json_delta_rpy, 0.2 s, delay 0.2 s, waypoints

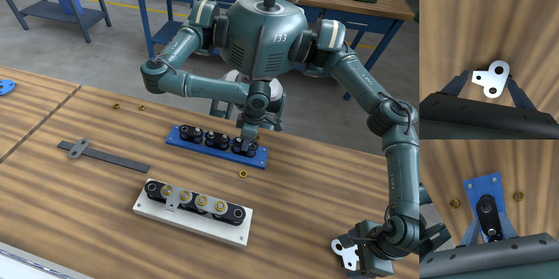R 356 40 76, 0 0 -100, 100 1 0, 42. L 611 388 24, -1 0 -100, -100 0 1, 88. Base. Camera 843 30 673, -60 -15 -78, -29 96 4

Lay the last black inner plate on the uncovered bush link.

{"right": {"position": {"x": 0.0, "y": 0.1, "z": -5.0}, "rotation": {"roll": 0.3, "pitch": -0.2, "yaw": 0.3}, "grip": 0.47}, "left": {"position": {"x": 0.1, "y": -0.2, "z": -1.6}, "rotation": {"roll": -0.1, "pitch": 0.0, "yaw": -0.3}, "grip": 0.54}, "base": {"forward": 0.3, "left": 0.6, "turn_left": 0.0}}
